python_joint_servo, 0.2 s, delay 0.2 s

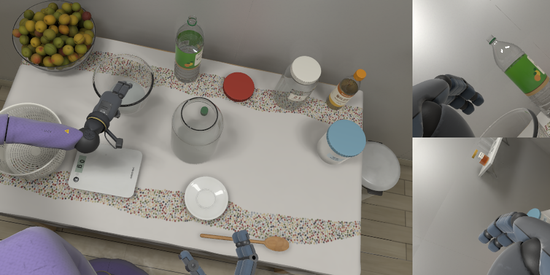R joints 81 30 -44 138 -140 80 -19, 404 -26 1420, 29 95 8, 92 -25 -31, 83, tips 17 -11 104, 26 92 107, 7 92 107. L joints 23 66 -53 101 -22 -65 106, 499 503 945, 47 36 -81, -66 -46 -59, 83, tips 17 11 104, 26 -92 107, 7 -92 107. Torso joints 438. Camera 307 -28 2046, 29 24 -93, 81 -57 10
right.servo_j([1.409, 0.527, -0.770, 2.414, -2.444, 1.399, -0.323])
right.gripper.move(0.083)
right.move_thumb(0.017, -0.011, 0.104)
right.move_index(0.026, 0.092, 0.107)
right.move_middle(0.007, 0.092, 0.107)
left.servo_j([0.410, 1.147, -0.932, 1.771, -0.390, -1.131, 1.858])
left.gripper.move(0.083)
left.move_thumb(0.017, 0.011, 0.104)
left.move_index(0.026, -0.092, 0.107)
left.move_middle(0.007, -0.092, 0.107)
torso.move(0.438)

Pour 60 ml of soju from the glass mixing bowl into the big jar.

right.servo_j([1.411, 0.526, -0.769, 2.413, -2.442, 1.400, -0.323])
left.servo_j([0.376, 1.141, -0.943, 1.760, -0.327, -1.223, 1.922])
